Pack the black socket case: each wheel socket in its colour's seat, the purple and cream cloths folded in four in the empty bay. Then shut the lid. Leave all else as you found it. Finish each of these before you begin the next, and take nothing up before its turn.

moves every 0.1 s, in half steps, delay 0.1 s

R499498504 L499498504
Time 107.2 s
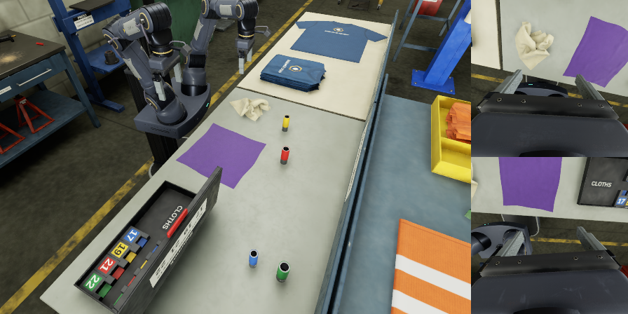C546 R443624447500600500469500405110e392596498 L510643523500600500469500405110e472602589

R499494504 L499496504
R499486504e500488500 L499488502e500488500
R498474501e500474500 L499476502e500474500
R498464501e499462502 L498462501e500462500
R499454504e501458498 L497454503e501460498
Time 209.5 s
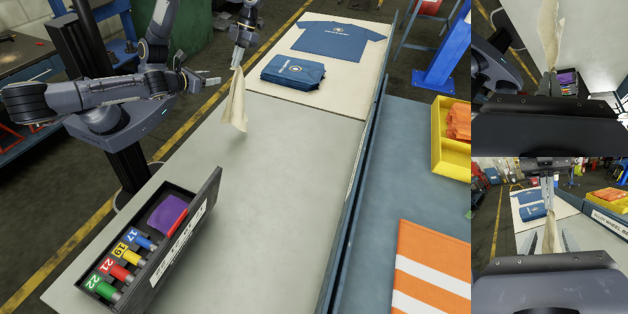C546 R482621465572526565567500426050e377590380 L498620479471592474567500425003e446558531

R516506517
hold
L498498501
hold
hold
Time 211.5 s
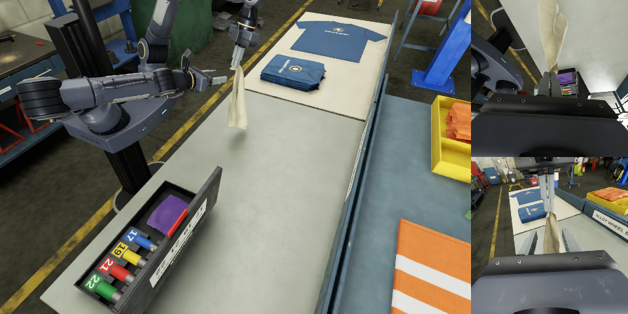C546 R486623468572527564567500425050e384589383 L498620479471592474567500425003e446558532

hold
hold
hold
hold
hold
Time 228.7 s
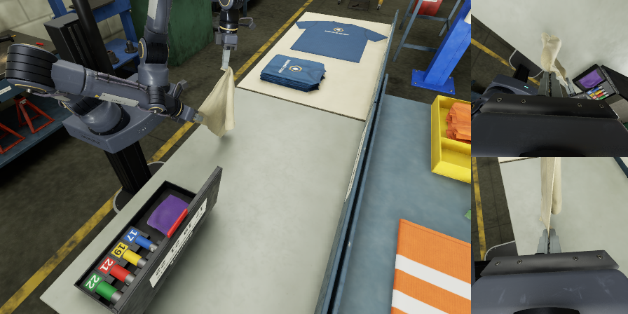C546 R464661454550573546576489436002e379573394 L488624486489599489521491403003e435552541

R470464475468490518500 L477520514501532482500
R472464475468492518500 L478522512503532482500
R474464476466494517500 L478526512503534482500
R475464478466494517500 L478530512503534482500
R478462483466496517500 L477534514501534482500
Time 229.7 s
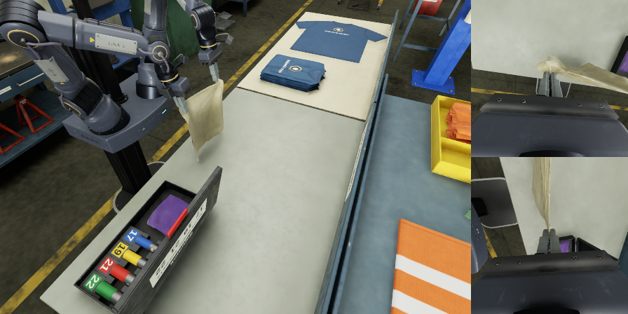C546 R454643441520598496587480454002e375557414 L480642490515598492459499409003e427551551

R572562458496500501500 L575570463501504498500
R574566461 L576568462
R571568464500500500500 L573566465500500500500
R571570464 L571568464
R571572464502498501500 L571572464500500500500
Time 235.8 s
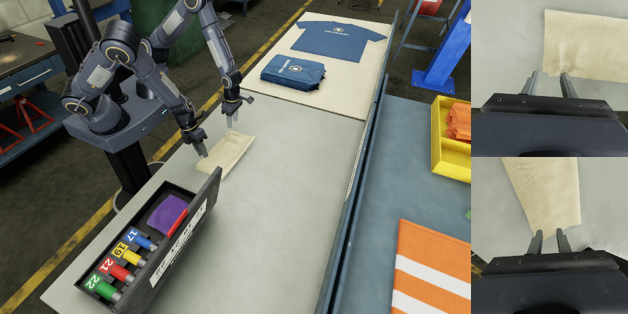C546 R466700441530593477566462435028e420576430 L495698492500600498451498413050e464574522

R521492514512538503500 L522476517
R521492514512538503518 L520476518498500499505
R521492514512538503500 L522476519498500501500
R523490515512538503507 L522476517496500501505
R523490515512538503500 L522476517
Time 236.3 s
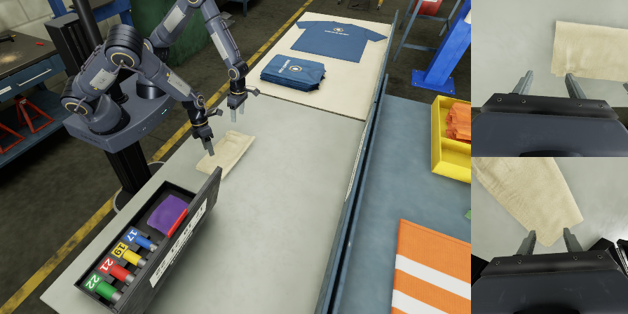C546 R472698445519596479540472412062e422578429 L502692496499600495451495413071e464572529

R521492514512536503507 L520476516498500499506
R523492515512536501500 L520476516496500499500
R523492515512538501507 L522474517496500499505
R522490517512538503500 L520476516498500501500
R523490515512538503507 L520476516498500501506
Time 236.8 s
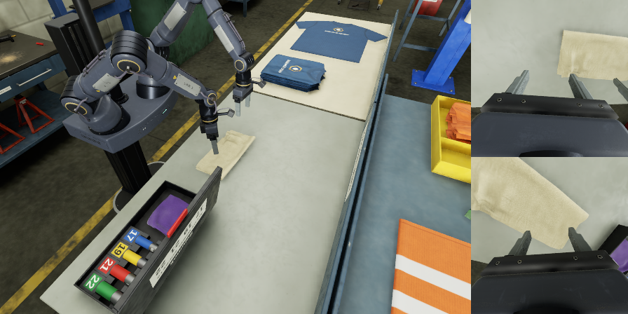C546 R478696449510598484508483402077e424582429 L508686501499600492451493413082e464571536

R523490515512538503500 L522476517496500501500
R522492517512536503507 L522476517496500499505
R522490517512536503500e510520493 L520476516498500499500
R523490515512538501506 L520476516498500499505
R523490513512536501500 L520476516
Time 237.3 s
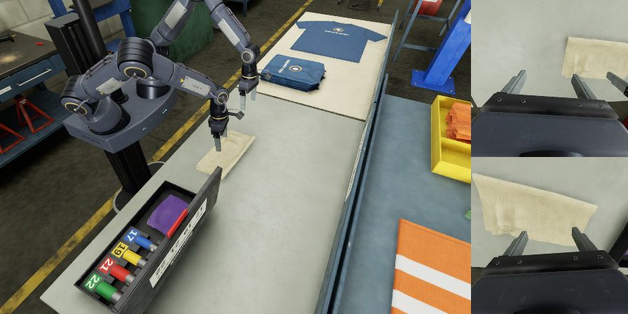C546 R485693453503600493474494404096e428587429 L514680505499599489451490413098e463570541

R521492514510532503503 L518478516498500501500
R515494513508526502500 L513482512498500501500
R510494509506518502500 L508488507498500499500
L503492503
L499496502500500500503
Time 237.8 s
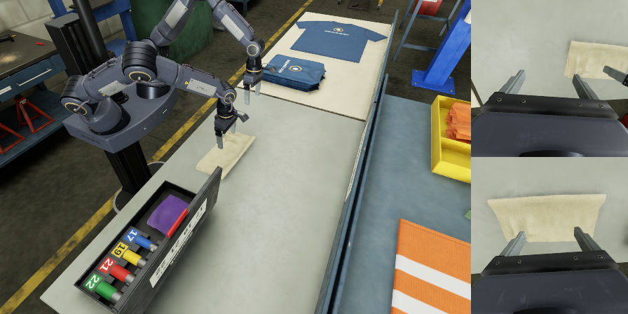C546 R490692456500600500452500412100e430590429 L518676508498599487451488413098e463570544

R498500499500502500500
hold
hold
R496498499
hold
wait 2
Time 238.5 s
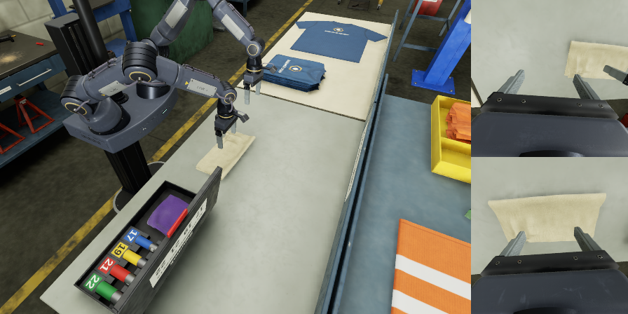C546 R490692456500600500451500413100e430590429 L518676509498599487451488414101e463570544

hold
hold
hold
R496500499 L496498499
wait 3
R498516499501498498492
R498536501501498498476
R494558505500496500500
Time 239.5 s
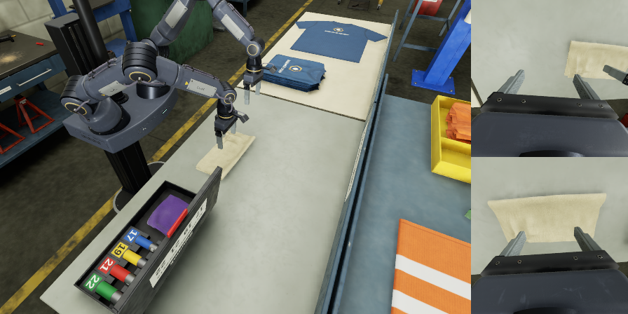C546 R490693456500600500452500412100e430590429 L518676509498599487451488414101e463570544

R496568505500496500473
R494568505
R495558503500498500500
R495540503
R498526501500498500487
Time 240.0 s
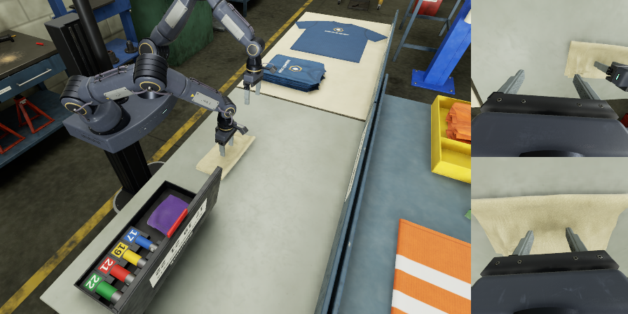C546 R489710457500600500454500411066e435600431 L518676509498599487451488414101e463570544

R500514500501500498500
R498504499501500498490
R496504499500500500490 L499498498
R496504499499500502490
R496504499500500500490
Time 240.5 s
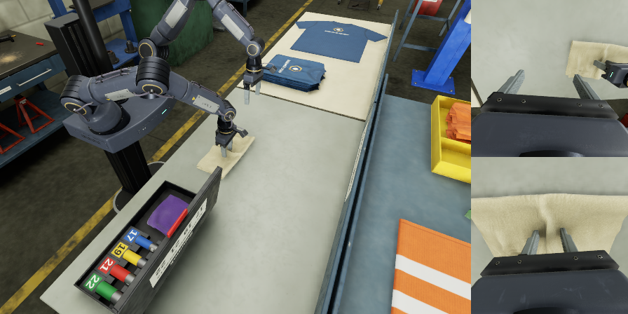C546 R489713458500600500455500411043e436602431 L518676509498599487451488413101e463570544

R496504499500500500490
R496504499500500500490
R496504499500500500490
R496504499500500500490
R496504499499500502493
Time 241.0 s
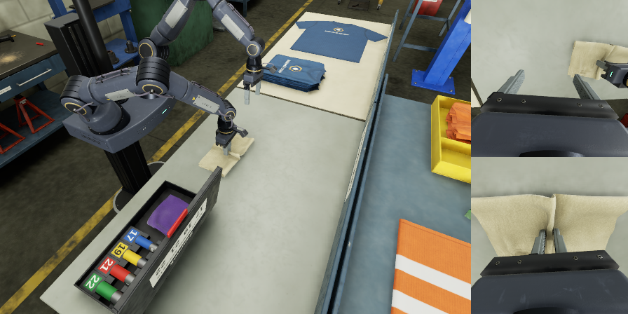C546 R489713458500600500455500411014e436602432 L518676508498599487451488414101e463570544

R496504499499500502493
R496502499500500500495
hold
R496500499
hold
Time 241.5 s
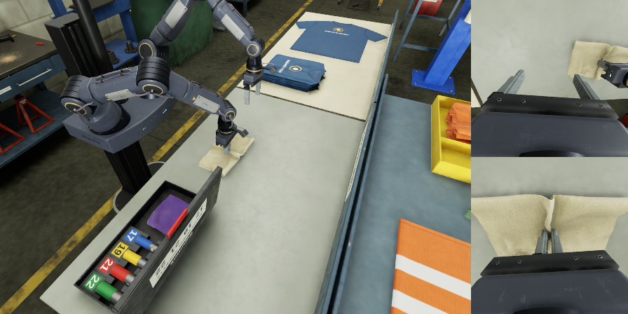C546 R489713458500600500455500411006e436602432 L518676508498599487451488414101e463570544

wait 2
R496482499
R496460499e489480488
R498430501
R498410499
R496398499
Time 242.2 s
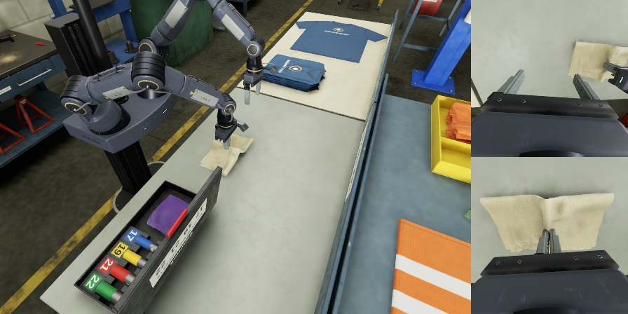C546 R489703458500600500455500411003e434597430 L518676508498599487451488414101e463570544

R499394498500500500490
R501406484
R504430466
R508486442
R510540428
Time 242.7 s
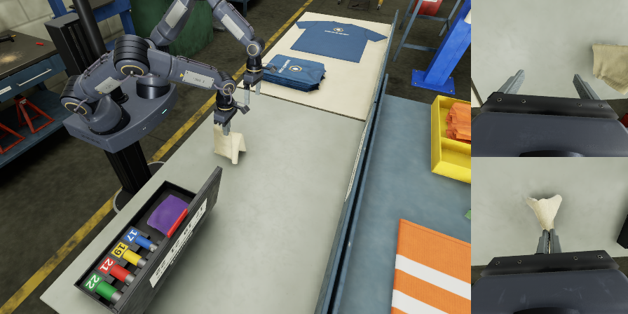C546 R490680453500600500455500411003e426585428 L518676508498599487451488414101e463570544

R511566420
R512566416e513552456
R509562413
R501556411
R484536412499502498500
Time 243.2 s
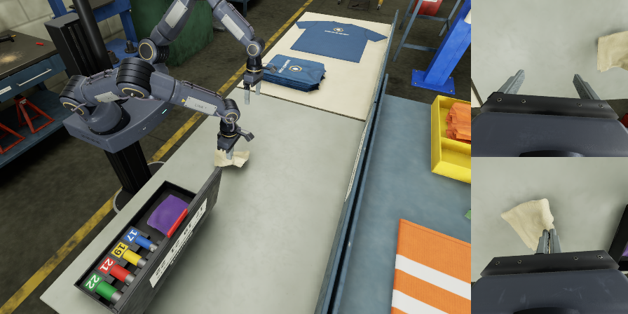C546 R493697431500600500455500411003e428595417 L518676508498599487451488414101e463570544

R468510418
R449468446
R438434476
R434414504
R437414517
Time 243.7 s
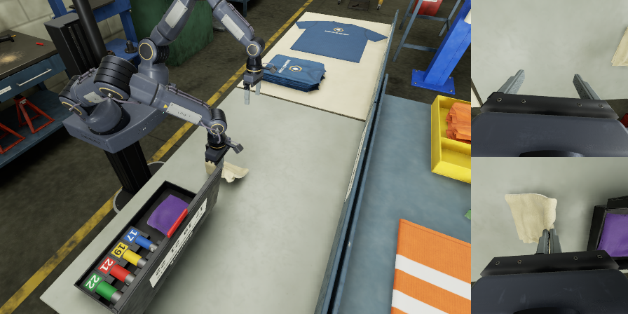C546 R482692417501600499454500411003e419590408 L518676508498599487451488414101e463570544

R438412522e437434501
R439414522e435442502
R438422511501500502500
R442440498501498502500
R459472482
